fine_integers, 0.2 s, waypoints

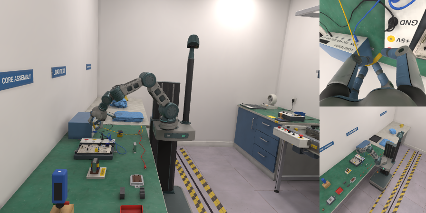R 165 -551 155, -46 -40 -79, 67 -74 -1, 3, tips 0 -11 157, 43 0 158, 0 11 157, -32 0 157. Base. Camera 1808 -324 607, -97 14 -18, 13 99 6
16462,-55145,15536,25924,9974,-8876,302,0,-1066,15707,4326,0,15762,0,1136,15747,-3241,0,15735,0,0,0

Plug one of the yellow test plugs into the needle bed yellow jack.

16822,-55808,11730,25724,10097,-8891,0,0,-593,15528,4278,0,15792,0,435,15375,-3273,0,15745,2,-2,1
